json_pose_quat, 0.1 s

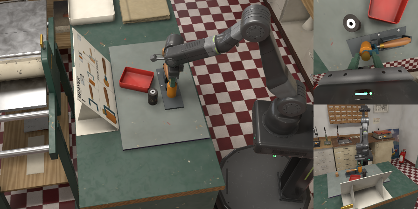R 568 -104 123, 0 0 -100, 14 -99 0, 39. Base. Camera 535 1076 1492, 5 -60 -80, -99 -10 1
{"arm": {"position": [0.568, -0.104, 0.123], "rotation": [0.001, -0.998, -0.069, 0.002], "gripper": 0.039}, "base": [0.000, 0.000, 0.000]}

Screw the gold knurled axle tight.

{"arm": {"position": [0.568, -0.105, 0.123], "rotation": [0.001, -0.976, -0.218, 0.002]}}
